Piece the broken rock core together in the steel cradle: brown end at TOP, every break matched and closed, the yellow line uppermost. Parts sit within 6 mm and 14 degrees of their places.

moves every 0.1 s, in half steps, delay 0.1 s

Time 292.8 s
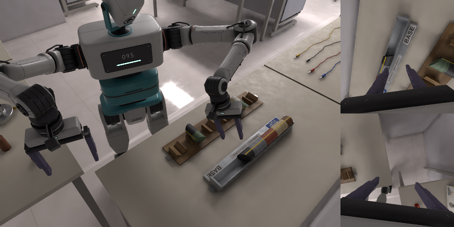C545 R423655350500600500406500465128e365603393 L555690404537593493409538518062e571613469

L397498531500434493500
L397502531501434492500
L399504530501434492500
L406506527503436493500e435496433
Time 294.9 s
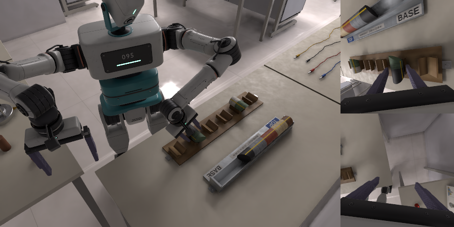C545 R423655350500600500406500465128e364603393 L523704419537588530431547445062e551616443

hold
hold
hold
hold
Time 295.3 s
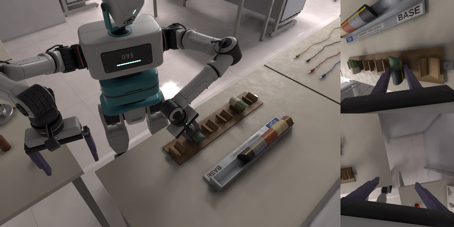C545 R423655350500600500406500465128e364603393 L523705419536588529431547445047e552616443

hold
L500498500493500510500
L501498502484500519500
L501500502476498529500
L501500502473498534500
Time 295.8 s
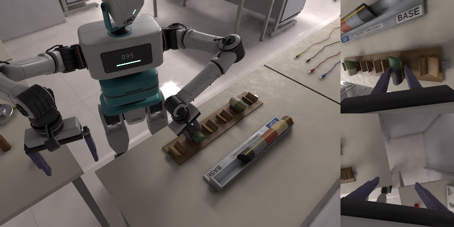C545 R423655349500600500406500465128e364603393 L523705419530593524428538442047e557616448

L504500502470500538500
L504500502470500538500
L502500503472500537500
L502500503472500537500
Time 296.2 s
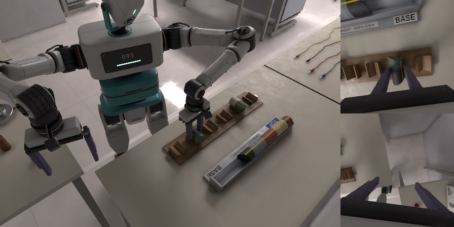C545 R424655350500600500406500465128e364603393 L524705419502600501422502437047e573619471

L502502503470500538500
L502502503472500537500
L504500502476498529500
L503502500483498522510
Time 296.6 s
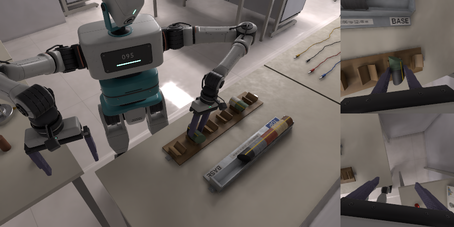C545 R423655350500600500406500465128e364603393 L524705420473594478427465441047e581628497

L501502502493500510500
L501502502500500503500
hold
hold
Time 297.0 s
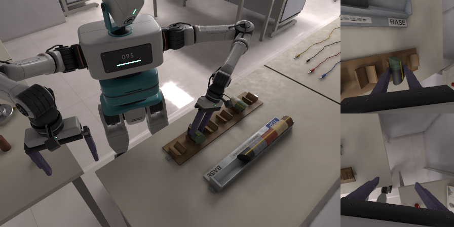C545 R423655349500600500406500465128e364603393 L524705420463588470432452445056e581631506

hold
L499500498502500499500
L499502498507500490500
L499502498516500481500e500476444
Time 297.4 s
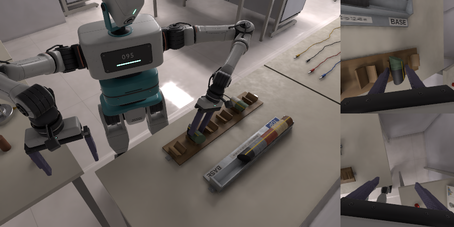C545 R423655350500600500406500465128e364603393 L524705420463588471431453444057e581631506

L498502497523500474500
L499504496527500466500
L500504497528500463500
L500504497528500463500
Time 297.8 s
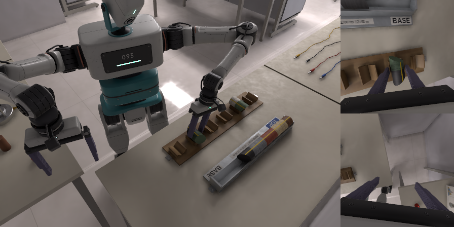C545 R424655350500600500406500465128e365603393 L524706419481597486424477439057e579624488

L502504499529500465500
L502504499527500466500
L500502500520500476500
L500502500512500486460
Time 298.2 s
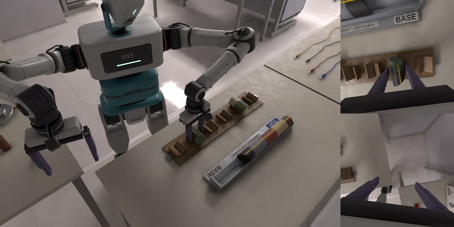C545 R423655349500600500406500465128e365603393 L524707419511599509423514438057e568618461

L500502503505500494460
L498502504500500497460
L498500504
L500500503500500500460
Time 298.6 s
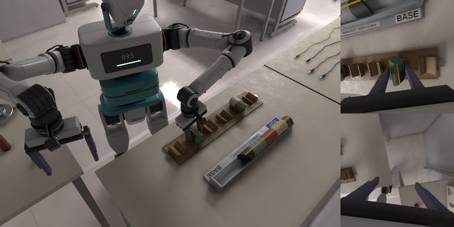C545 R423655350500600500406500465128e365603393 L524707419516598512424520438047e566618459

L500500503501500502490
L500500503501500502490
L501500502500500500490
hold
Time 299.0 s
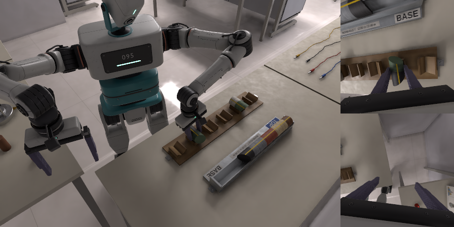C545 R423655349500600500406500465128e365603393 L524707419515598513424520438047e566618459

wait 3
L498486501
L499470498500502500500
L500448493498506501500e499470508
L502432489500514503500
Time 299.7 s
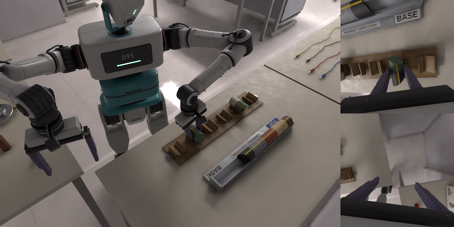C545 R424655350500600500406500465128e365603393 L524704419515598512424520438047e566617459

L512440479496534505500
L529460468496552508500
L547478455497560510500
L558488447498562511500
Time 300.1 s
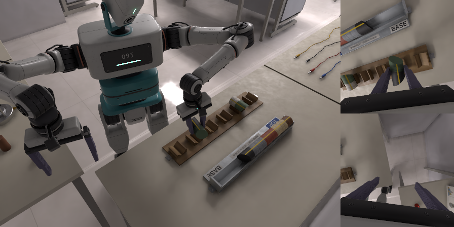C545 R423655350500600500406500465128e364603393 L528692413513599506408514464047e569613465

L562494442498562511500
L563496441498562511500
L565498439500562510500
L565498439500562510500e494510485
